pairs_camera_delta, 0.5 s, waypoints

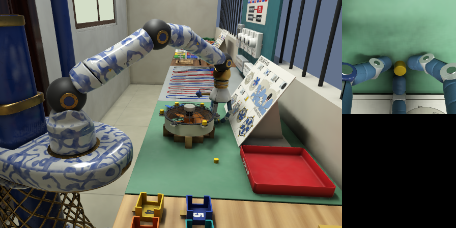R 206 24 1120, -1 93 38, 55 -31 77, 23, tips 0 -20 146, 18 11 146, -16 9 146. Base. Camera 1256, 1 -93 -38

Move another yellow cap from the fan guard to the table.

position x=+0 y=-32 z=-13 rotation rx=-0.2 ry=-0.1 rz=+0.2 grip=-4 thumb thumb_x=+0 thumb_y=+2 thumb_z=-2 index index_x=-5 index_y=-3 index_z=-3 middle middle_x=+6 middle_y=-4 middle_z=-3 | base forward=+0 left=+0 turn_left=+0.0
